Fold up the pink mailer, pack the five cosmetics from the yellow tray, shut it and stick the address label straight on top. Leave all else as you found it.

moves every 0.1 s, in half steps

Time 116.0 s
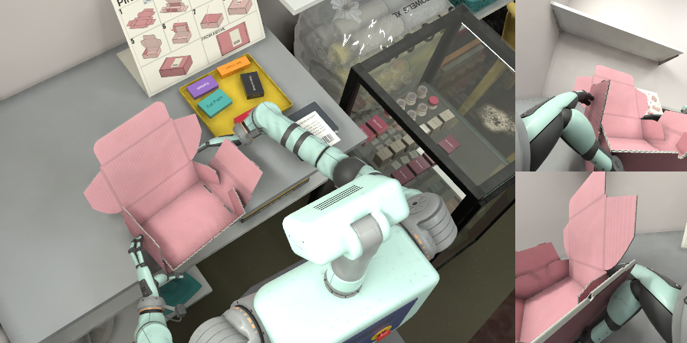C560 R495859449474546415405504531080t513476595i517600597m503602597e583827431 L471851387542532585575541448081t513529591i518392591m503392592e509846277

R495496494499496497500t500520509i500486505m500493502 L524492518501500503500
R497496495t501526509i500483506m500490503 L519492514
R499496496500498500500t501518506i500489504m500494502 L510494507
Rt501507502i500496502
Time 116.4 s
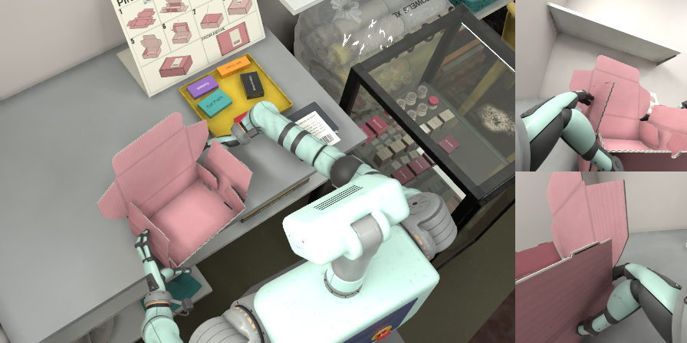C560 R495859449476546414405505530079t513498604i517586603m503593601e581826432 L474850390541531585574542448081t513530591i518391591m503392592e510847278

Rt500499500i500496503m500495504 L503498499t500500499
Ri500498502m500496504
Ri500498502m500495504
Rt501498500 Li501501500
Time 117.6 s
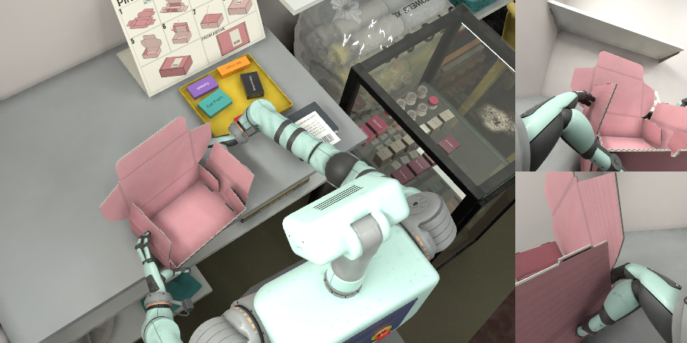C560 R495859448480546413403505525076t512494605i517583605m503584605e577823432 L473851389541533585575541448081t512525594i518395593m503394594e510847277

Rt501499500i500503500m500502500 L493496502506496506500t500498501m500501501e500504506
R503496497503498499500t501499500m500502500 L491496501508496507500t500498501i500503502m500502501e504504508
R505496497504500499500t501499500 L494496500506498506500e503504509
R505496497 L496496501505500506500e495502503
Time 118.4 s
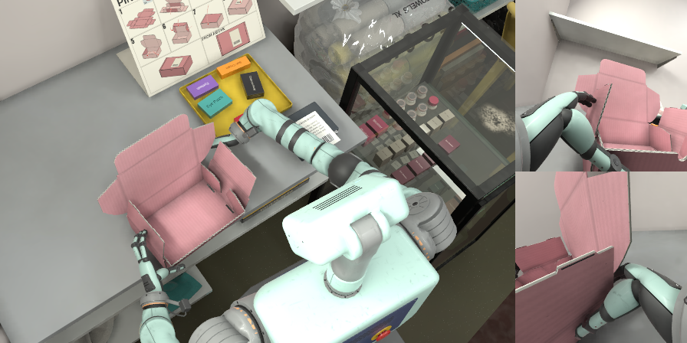C560 R496859448482549415403505524078t512494605i517584606m503585605e579825433 L471851390538531587573548452081t513522596i518398595m503396595e507847278

R506496495502500501500 L499496502501504503500t500498501m500502501
R506496495i500497501 L499496502501504503500t500498501i500503501m500502501
R506496495503500499500m500499500 L499496502501502504500t500498501
L497496501501502504500i500502502m500501501
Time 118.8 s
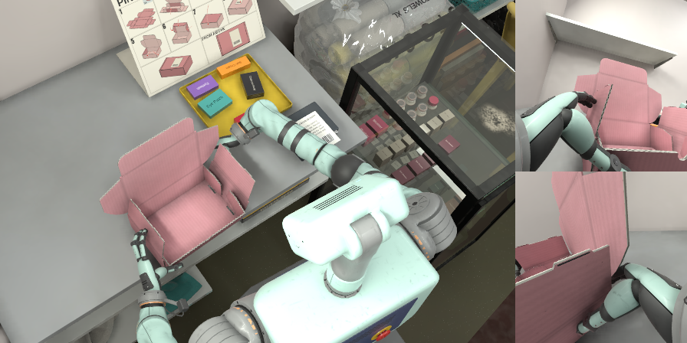C560 R496859447482551416403506524071t512498606i517582606m503583605e581826432 L470850391539531587571550450081t513521597i517400596m503398597e507848279

R504496495502500501500i500497500 L497496501t500498501
R504496495502500501500 L499496502501502503500m500501501
L499496502501504503500t500498501i501503501m500502501
R503498497 L500496500499502502500t500498501i501503501m500502501
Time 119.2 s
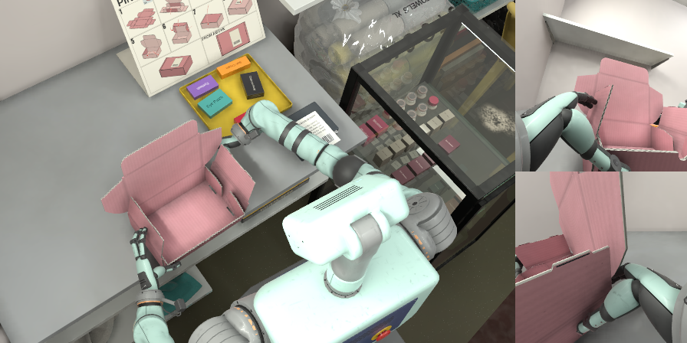C560 R497859447482551416403505524070t512498606i517581606m503582605e582827432 L469850391540531586569552449081t512519598i517402598m503399598e505848280

Rt500501500i501500500 Lm500502501
Rt500499500i501501500m500501500 L503498499
Lt501499501i500501501
Rt500499499i500501500 Lt501498501
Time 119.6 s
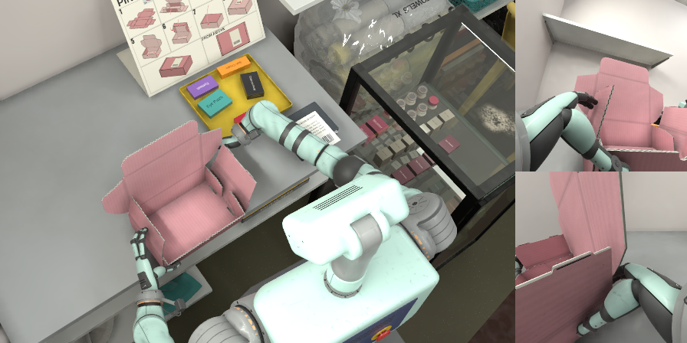C560 R497859447482551416403505524073t511497605i518582606m503583605e582827432 L469850391540531586569552449081t512517599i518402598m503401598e505848280

Rt501500500 Li500502502m500501501
Rt501502500i500499500 Lt500498501
Rt501501500i500499500 Li500503501m500501501
L500498500500502500500t500498501i500503501m500502501
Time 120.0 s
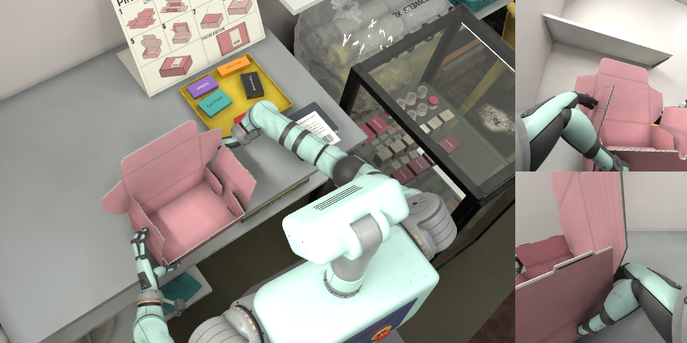C560 R497859447482551416403505524073t511497605i518582606m503583605e582827432 L469850391540531586569552449081t513516599i517403599m503402599e505848280

R503496497t501500500i500501500
L500498500500502500500
Rt501500500 L499498502500504500500t500498501
R503498499t501500500 L499498502501504504500i500503502
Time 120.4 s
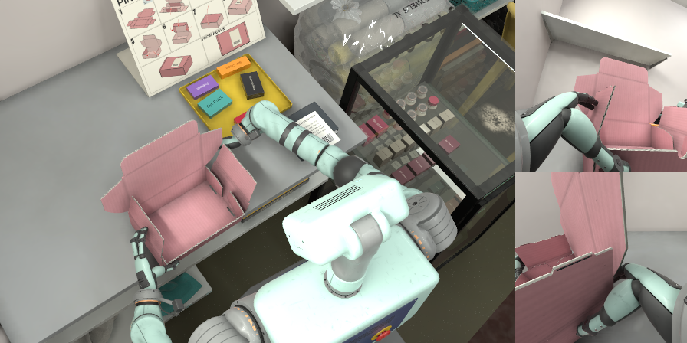C560 R497859447482551416403505524074t511496605i518583606m503583605e583827432 L469850391542531585568552448081t513516600i517404599m503403600e503848280

L501496503500506506500t500498501m500501501
R503498497 L503496503498506506500t500497501
L503498503496506507500i501504501m500501501
Rt501500500 L503498503496506507500t500496502i501504502m500501501
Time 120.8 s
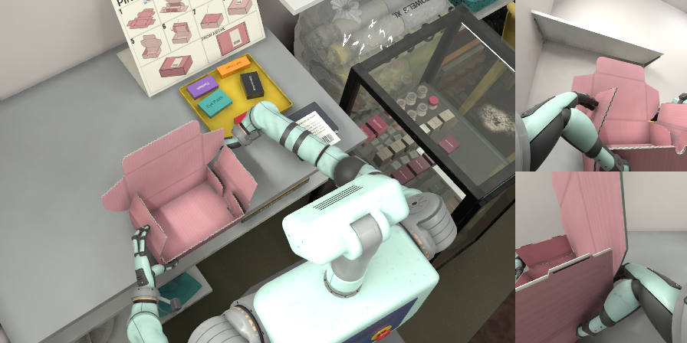C560 R497859446482551416403505524075t511495604i518583606m503583605e583827432 L469851392544535583563554444081t513514600i517405600m503404601e500848280

L503496503496508507500m500501501
L505496504493508508500t500497501
L505498504491508508500t500497501m500502501
L505498504489508507500t500496501i500504502m500502501
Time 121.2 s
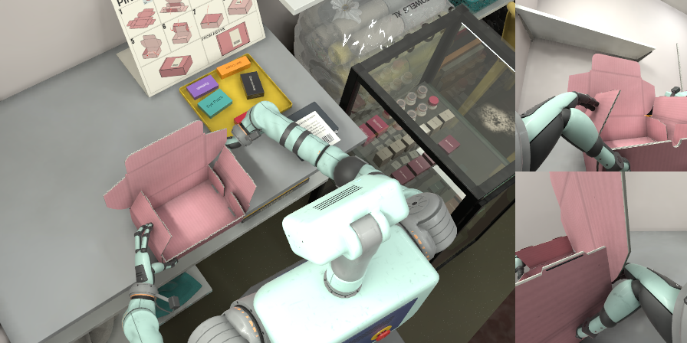C560 R497859446482551416403505524076t511494604i518583606m503583605e583827432 L469851393546542578557554437081t513512601i517406601m503405602e494847279

L505496504489506507500t500496501i500505502m500502501
L505496504489506507500t500495501i500506502m500503501
L506498502492506506500t500494502i501506502m500503501
L504498501494504505500t500494502i501506502m500503501
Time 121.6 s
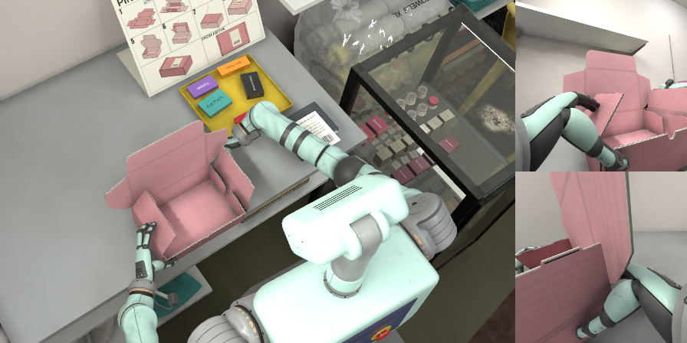C560 R497859446482551416403505524076t511494604i518583606m503583605e583827432 L470851393547549573552552432081t513509603i517409602m503407603e485844277

L504496501
Lt499495501
Li500505502m500502501
hold
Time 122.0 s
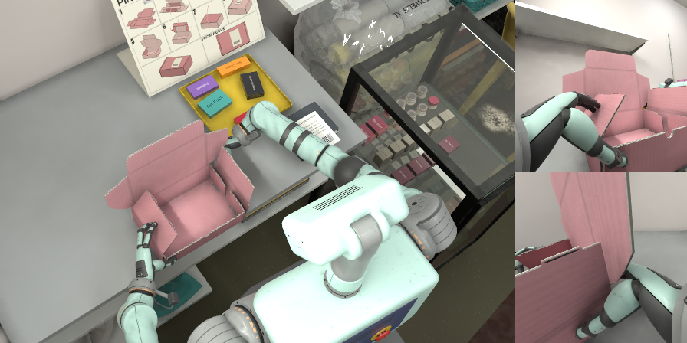C560 R497859446482551416403505524076t511494604i518583606m503583605e583827432 L470851394547550573551552431081t513507603i517411603m503409603e484843277

Lt500496501
L504498501497502501500t500495501m500503501
L503498503495506503500
L504498508494512506500i500504501
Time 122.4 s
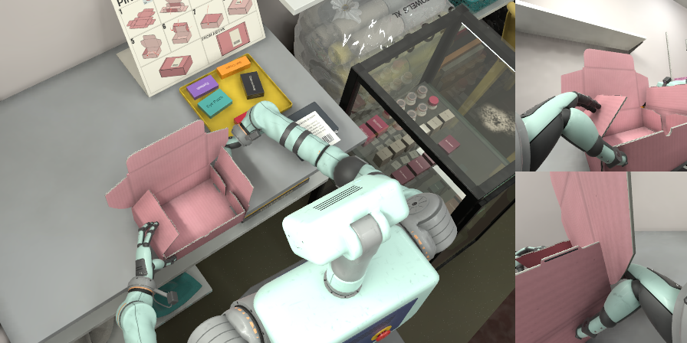C560 R497859446482551416403505524076t511494604i518583606m503583605e583827432 L470851394548551571550551430081t513506604i517412604m503409604e482842277

L505498510491514510500t500490503i500509503m501508502
L505498510487514509500t500490503i500510503m501510502
L506500508483512507500
L508502507481510509500t499492501i500506501m500509501
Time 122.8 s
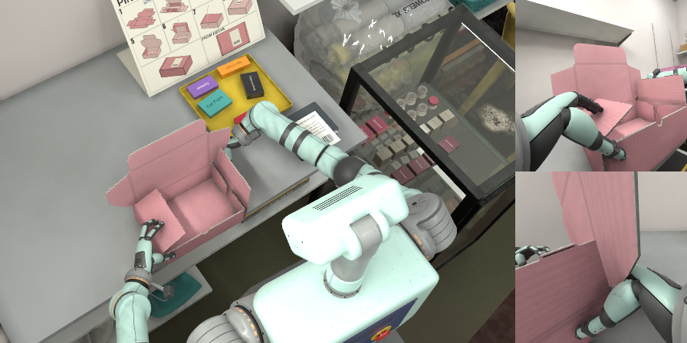C560 R497859446482551416403505524077t512494604i518583606m503583605e583827432 L471852396551562560539546420070t514500606i517422607m503413605e473839279

L508502507481506509500
L508502507479504508500i500502500
L506504506477504507500
L505506504475504505500
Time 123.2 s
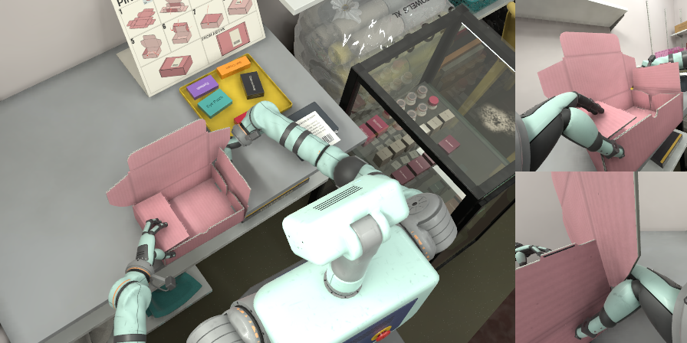C560 R497859446482551416403505524077t512494604i518583606m503583605e583827432 L472853396548573547534534412065t513497606i517424607m503415605e467837282

L505504504475502505500t500496501
L505504504475500505500t500496500
L503506503475500505500
L503506503475500505500m500504500
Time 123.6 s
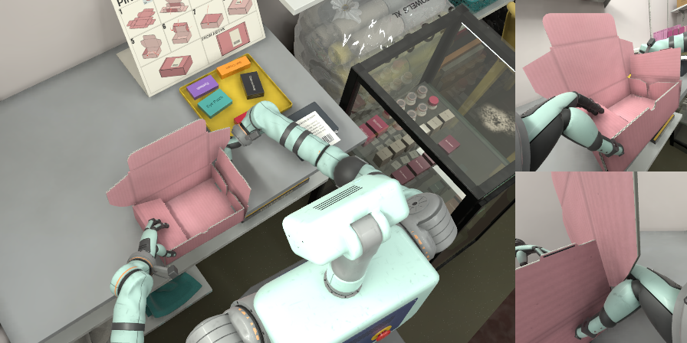C560 R497859446482551416403505524077t512494604i518583606m503583605e583827432 L472854397546582535533521408062t513495606i517424607m504417605e461836287

L503504503477500506500i500501500m500504500
L501504503477498506500t499497500m500504500
L501504503480496504500i500502499m499504500
L502502501482496505500t499497500
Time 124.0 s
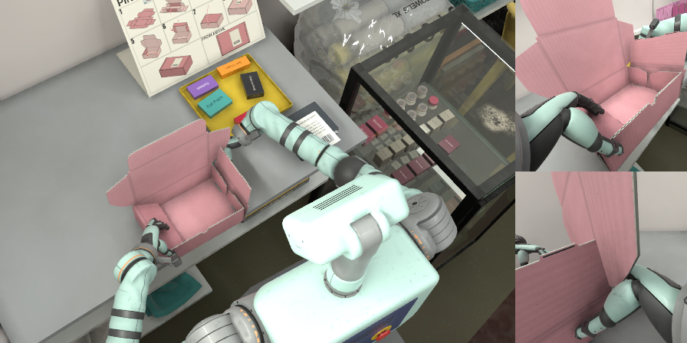C560 R497859446482551416403505524077t512494604i518583606m503583605e583827432 L472856397542588520534505406059t513494606i517426607m504419605e456834293

L502502501486498504500t500496500
L502500501491500501500m499503501
L503498499496500501500t500500499
Lt500502499i501498500m500502500
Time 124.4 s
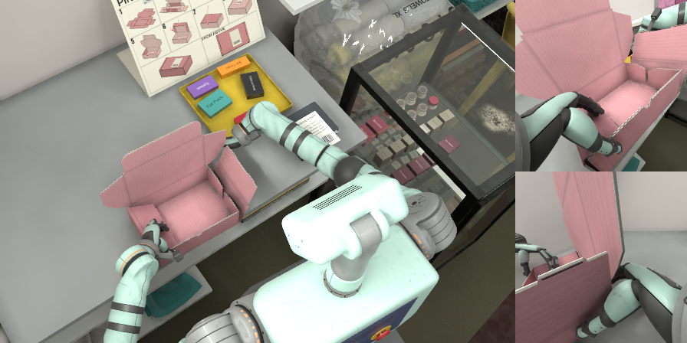C560 R497859446482551416403505524076t511494604i518583606m503583605e583827432 L472857397541590515535501406056t513493606i517427606m504421606e454833296

L503498499t500504499
Lt500506500i500495500m500499500
hold
L501498498498500499500t500504500
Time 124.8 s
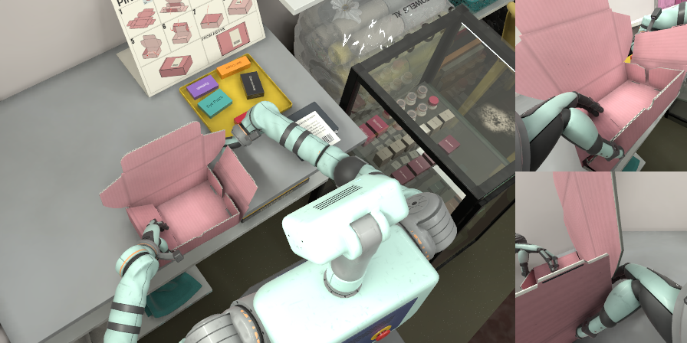C560 R497859446482551416403505524076t511494604i518583606m503583605e583827432 L472857397541590516534501406064t513498605i517422606m504421605e454833296

L499498497496500501500t500504500i500496500m499497500
L497500497494502500500t500506499i500494499m499495500
L497502497492502500500t500506499m499495500
Ri500501500m500501500 L495502494491506501500t500507499i500494499m499493500
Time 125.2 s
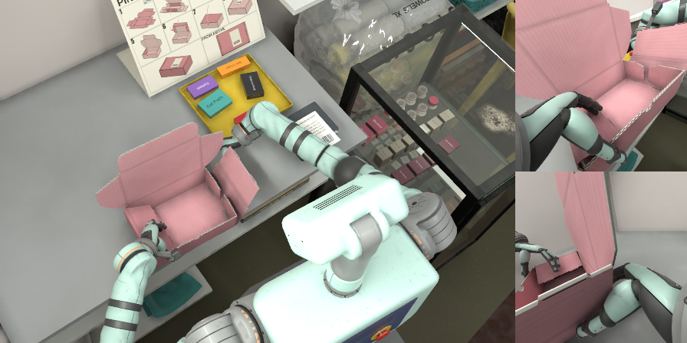C560 R497859446482551416403505524075t512495604i518583606m503583605e583827432 L471857396541591511534497406074t513504605i517417606m504417605e452831297

L495500494492512504500t500509498i500492498m499489499
L494500494496520507500m499489498
Ri500499500 L490500493498530508500m499491498e483484507
L488498492499536510500t500499500i500501500m499498499e482484509
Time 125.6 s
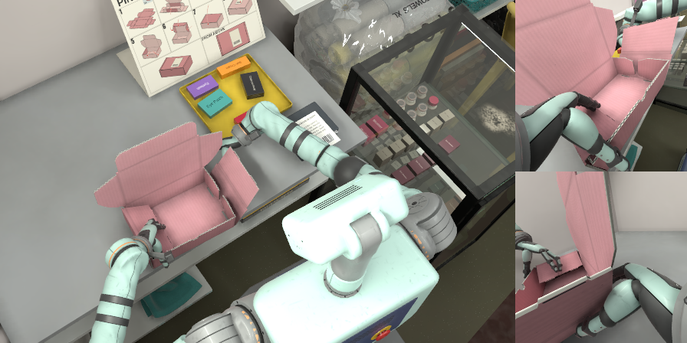C560 R497859446482551416403505524076t512495604i518584606m503584605e583827432 L469858395537593500515494401081t513512603i517409604m504405604e448828299

L488498492502538513500m499501501
L487498496502540513500m499504502
L485500500502540513500m500505501
L488500505505538512500t500498500i500503501m500508501
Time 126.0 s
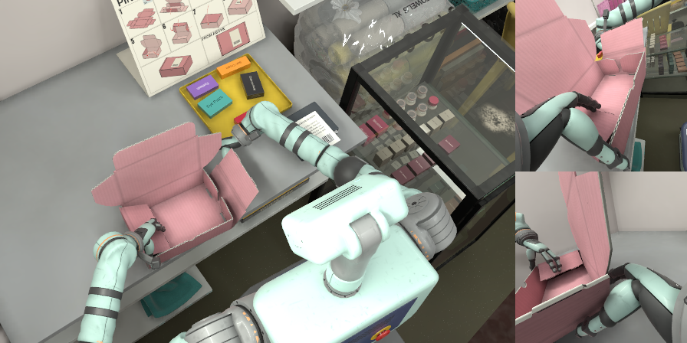C560 R497859446482551416403505524076t512495604i518584606m503584605e583828432 L465858394526596493485497401081t513510603i517411604m503408605e444824301

L489498507507538513500t500502499i500509501m500508500
L489498509509540513500m500511500
L490500512509540511500t500499500i500497499m500499500e500506527
L494500513510538509500t499490503i500499501m500502501
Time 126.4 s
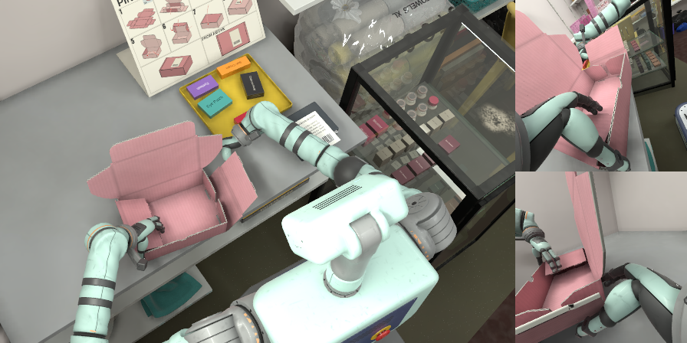C560 R497859446482551416403505524076t512495604i518584606m503584605e583828432 L462859396515599493457501410081t513511602i517416605m503414605e443823306

Ri500499500m500499500 L496498511510538507500t499485504i500501502m500502501
L495498511510536507500
L497500510511534505500t500488502i500508501m500506500
L499500510512534502500
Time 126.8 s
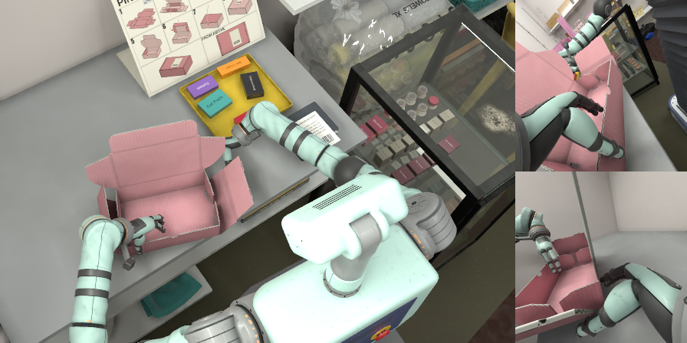C560 R497859446482551416403505524075t512495604i518583606m503583605e583827432 L461859399510599497436505423067t513498606i517420607m503418606e443824312

L499498510510532501500
Ri500501500m500501500 L499498510510530503500t500496500i500501500m500502500
L500498508508526502500i500501500m500502500
L501498504506516502500t499497500m500502500
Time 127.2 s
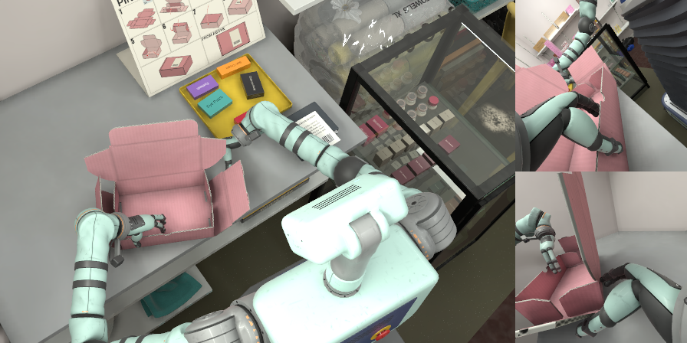C560 R497859446482551416403505524076t512495604i517584606m503584605e583827432 L460860401509600503419509442057t514492606i517425607m503422605e443824317

L502498501502506501500i500502500m500502500
hold
Lt500498499
Lm500501500
Li500501499m500501500
Lt500498499i500503499m500503500
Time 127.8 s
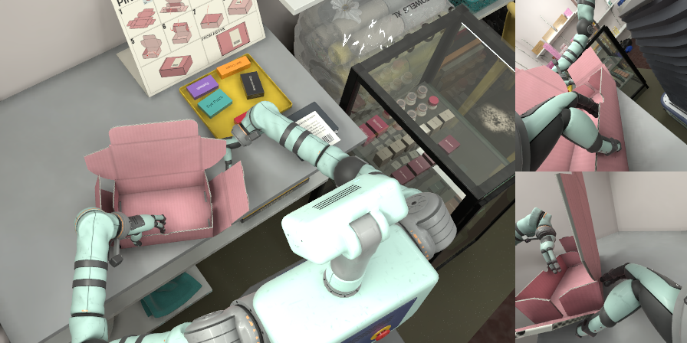C560 R497859446482551416403505524076t512495604i517584606m503584605e583828432 L460860401509600503418509443052t513490606i517427607m503423605e443824317

Lt500496499i500504499m500505500
Lt500494499i500505499m500506499
L503496499500496500500t500490498i500508499m500508499
L499496497496488501500t500484497i500513498m500510499
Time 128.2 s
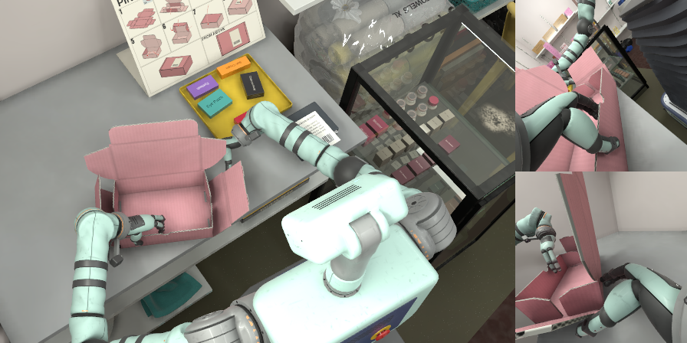C560 R497859446482551416403505524076t512495604i517584606m503584605e583827432 L460860401509600503419509442041t514485604i517433605m503430605e443824317

L497498497492478500500t500484496i500513498m500510499
L495498494489468501500t500486497i500511498m500510499
L495496494489462501500t500493499
L493496496489460501500t500493498i500506499m500506499
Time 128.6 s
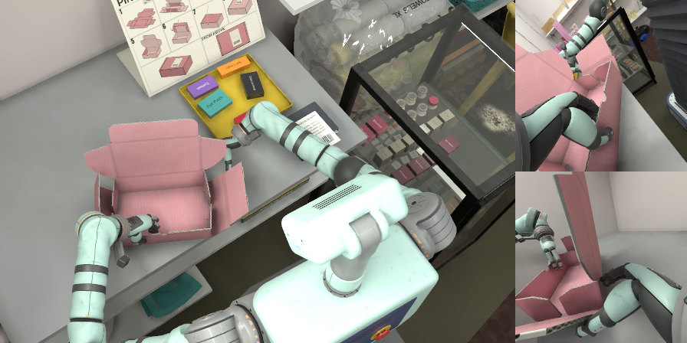C560 R497859446482551416403505524076t512495604i517584606m503584605e583827432 L458860400509600498434504425014t514470602i517445603m503441604e442823313

L493498496490460499500t500495499
L495498496492462493500t500493498i500507499m500506500
L496496499495462490500t500493498
L498498499495462488500t500493498i500506499m500505500e507508483
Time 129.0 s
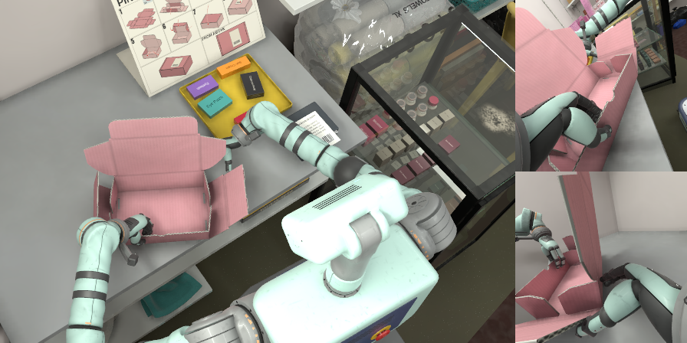C560 R497859446482551416403505524076t512495604i517584606m503584605e583827432 L456860400515599494460501408005t514466601i517449603m503447603e442822309

L499498497495462488500t500493498i500507499m500504500
L497496497497464489500t501492498i500507498m500504499
L499496497499466489500i500508498
L499498497499466489500t501492497i500509497m500503499
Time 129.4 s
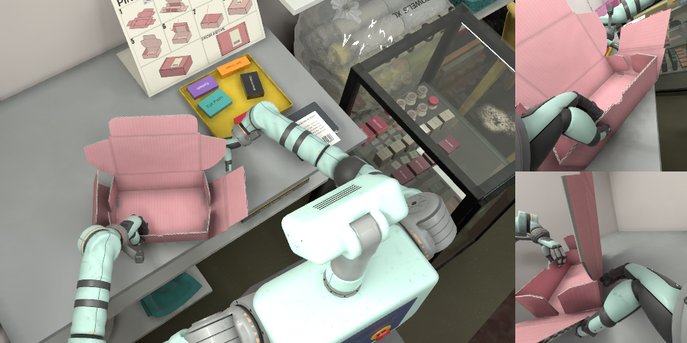C560 R497859446482551416403505524076t512495604i517584606m503584605e583827432 L456860400524597497484501401001t513464601i517451604m504451603e443823305

L499498497499468489500t501492497m500503500
L501498498499468489500t502491497e512514487
Rt501499500i500501500 L501498498500472492500i499508497
L501498498500482494500t502490496m500504499
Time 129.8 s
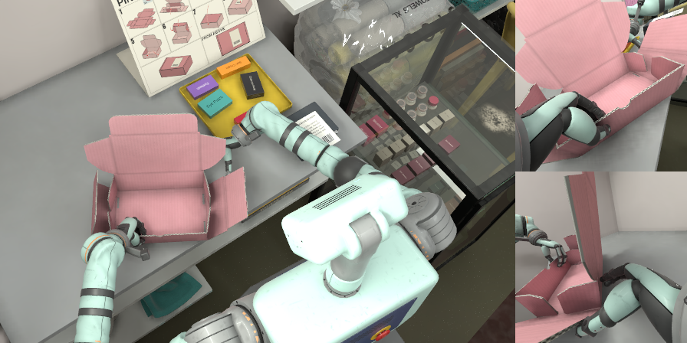C560 R497859446482551416403505524076t512495604i517584606m503584605e583828432 L455860400532595504511501401000t513464602i518453604m503452604e445825302

L501498498499490496500t502489496
Lt503489496m500505499
L501498498500498500500m501506498
hold
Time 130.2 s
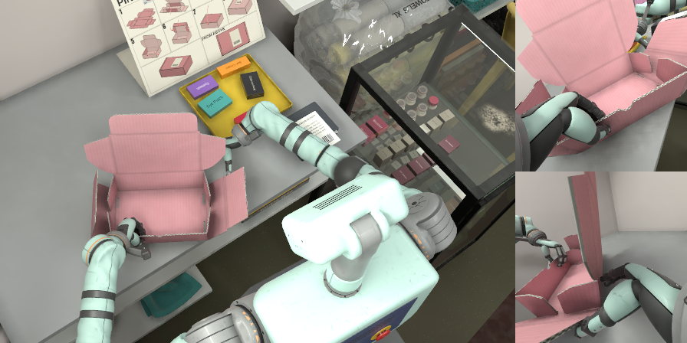C560 R497859446482551416403505524077t513494604i517585606m503584605e583827432 L455860400534594505516500401000t513464602i517453603m503452604e446826301

hold
hold
R504496501504508499500t500496499i500504499m500505500 L509498497500496500500
R508494502511514499500 L516498495500492500500
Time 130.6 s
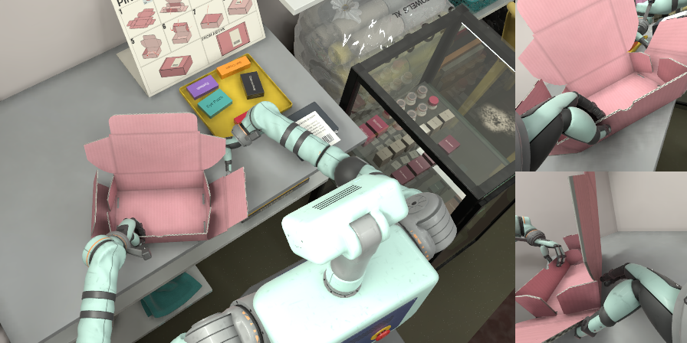C560 R497859447480553417404505526079t512494604i517586605m503585605e585828432 L456860399534594506517500402000t513464602i517454603m504452604e446826300

R511494504516520496500t500496499 L524498491500490500500
R511494504518524497500 L528500490500488500500t503488495i500507498
R511494505515520500500 L530500490500486500500
R508496509510512501500t501499500 L530500490500486500500
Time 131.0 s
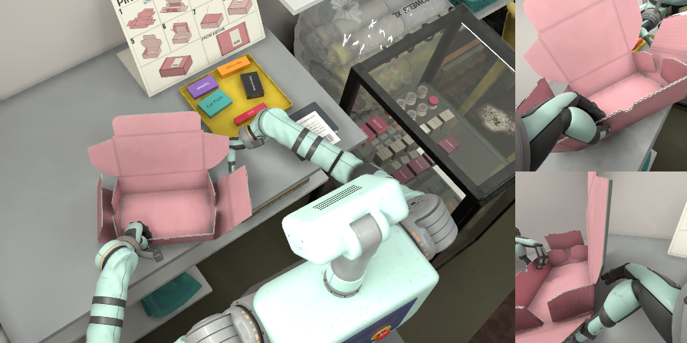C560 R499859448469563428409503541080t512489603i518589604m503589605e595833430 L461860398533594509526500403000t513465602i518454604m504452604e449828298

R503498509503504503500 L530500492498488499500t504487495m499507497
R501500511499498504500t501500500 L531500495498488499500
R498500512499494504500t501501500 L531500495500486500500
R501498511499494504500 L531500495500486500500
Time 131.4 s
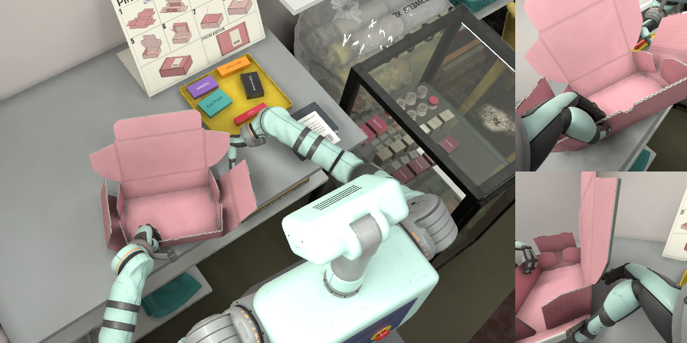C560 R499859451468563429409500542080t512489603i518589604m503589605e593832431 L466860397532594512534500406000t513465603i518455604m503452604e452831296

R501498509499494504500t501501500 L533500496500486500500
R501498509501494504500 L532500497500486500500
R501498511501494503500t501501500 L532500497498486499500
R501498511499494502500 L532500499498486499500t505487494m501507497
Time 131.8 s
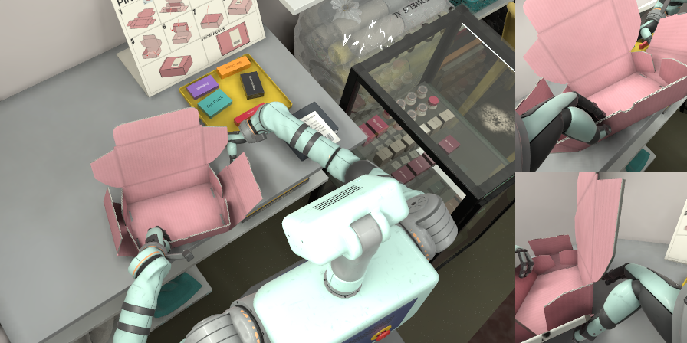C560 R499859453470562427407498536080t513490603i518589604m503589605e590830432 L473860396530594516545500411000t513465603i518455604m503452604e457836297

R501500509499494504500t500500501 L531500501500486500500
R501500509499494504500 L533500502500488500500
R501498509501494503500 L529500501500490500500
R503498505501496503500 L525502501500492500500
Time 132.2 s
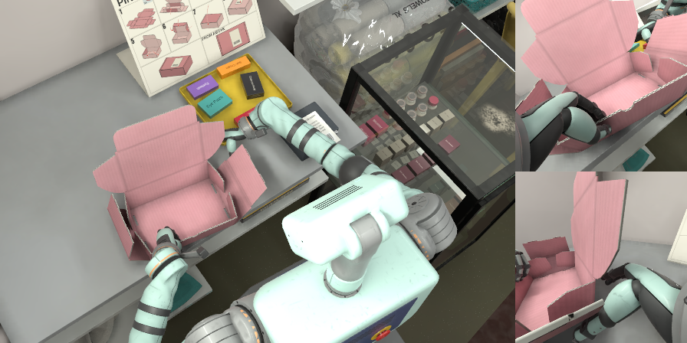C560 R499860456472560425405496532080t513490603i518589604m503589605e586828433 L478860397529594519553500415000t514465603i518454604m503452604e462841299

R501496503 L515502500
R500496500500498500500 L506504500498502499500
Rt499500500 L501504503498506499500
L500504506500506500500
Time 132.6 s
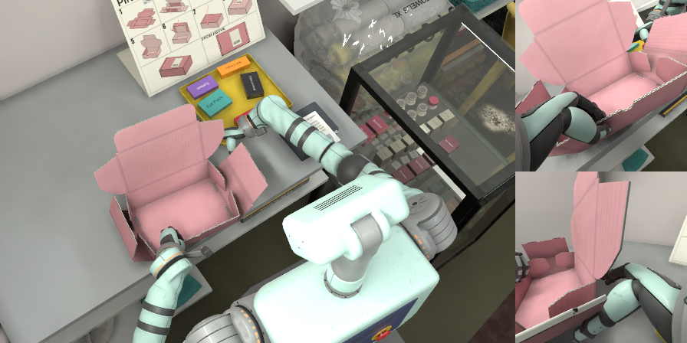C560 R499860456473560425405495530080t513490603i518589604m503589605e585827433 L480860397529594518553500415000t514465603i518455604m503453604e463842300

L497502510500504500500
L496502511498504499500
L496502511498504499500
L498502508500504500500
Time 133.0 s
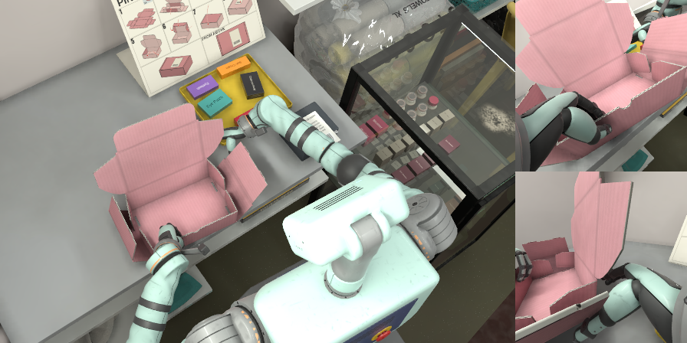C560 R498860456473560425405495530080t512490603i518589604m503589605e585827433 L479860399530594517551500414000t514465603i518455604m504454604e461841302

Rt501500500 L501502504
hold
R503498499 L502502501
hold
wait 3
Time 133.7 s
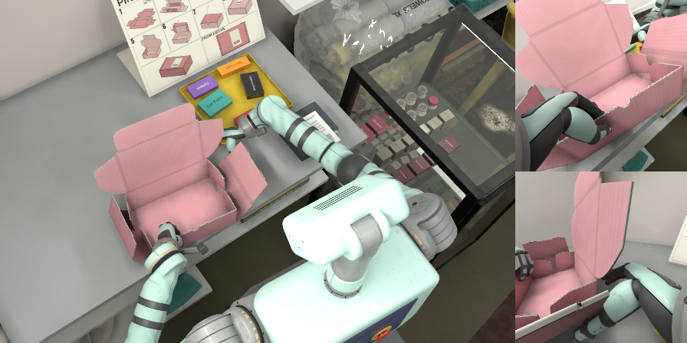C560 R499860456473560425405495530080t513490603i518589604m503589605e585827433 L478860399530594517550500413000t515465602i518454604m504454604e461841302

R500498500
hold
hold
R504496493490508497500 Lt504489495i499505498
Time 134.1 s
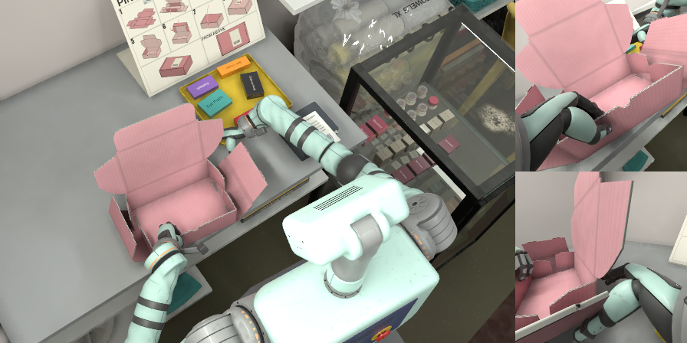C560 R498860456472559424405496531080t513490603i518589604m503589605e585827433 L478860399530594517550500413000t515465602i518454604m504454604e461841302

R507494485481518494500 Lt503491497i499503499m500504498
R508492480473524494500 L504502499t503493497i499502499m500503498
R509490478467526492500 L505502497t503494498i500501499
R507490479463526491500 Lt503495499i500501500m500503499
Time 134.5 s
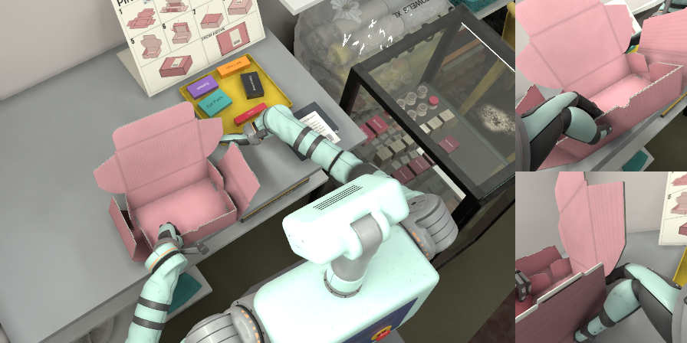C560 R499858452463547420411508546080t512490603i518589604m503589605e592832430 L479860399530594517550500413000t515465602i517453604m503453603e461841302

R503488484459526489500 L503500497t502496499
R502488488456524486500 Lm500503499
R501486490454524486500
R497486495453524483500
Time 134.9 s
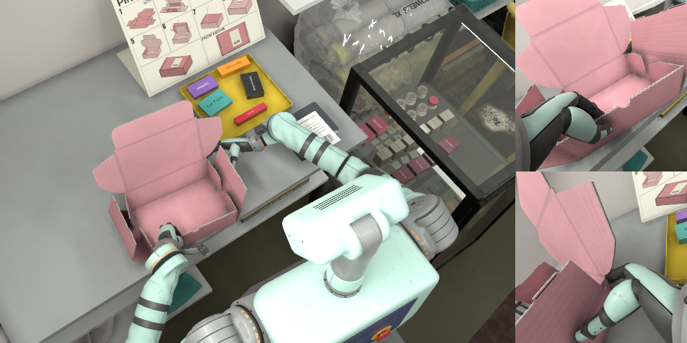C560 R499855449449522417425537555080t512490603i518589604m503589605e598835429 L479860399530594517550500413000t516465603i517453605m503454604e461841301

R496484499451526483500
R494484498450526480500t502501500
R494486498452526479500
R495488496468526482500
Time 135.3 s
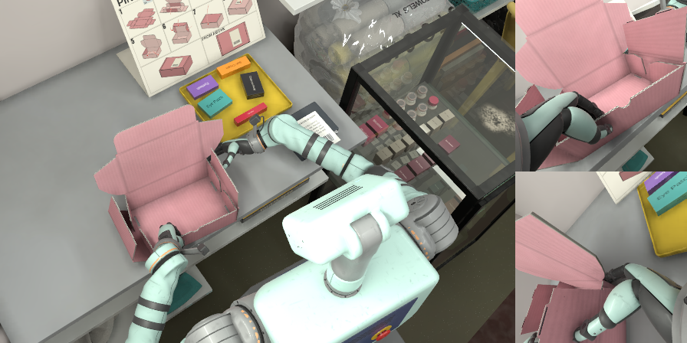C560 R497852450434502425444566550080t513490603i518589604m503591605e601834430 L479860399530594517550500413000t516466603i517453605m503454603e461841301

R494490492488524486500m500498500 Lt501496498
R495492490500522485500
R493494487507520485500t501501500m500497501
R494494486512518487500
